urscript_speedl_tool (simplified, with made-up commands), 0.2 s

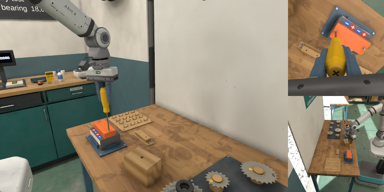R -159 219 660, 1 100 3, -95 0 32, 27. Camera 446, -1 31 95, 100 3 0

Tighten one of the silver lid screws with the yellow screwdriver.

speedl(in_tool([-0.001, -0.001, 0.000, 0.00, -0.01, 0.01]), a=5)
rq_move(255)
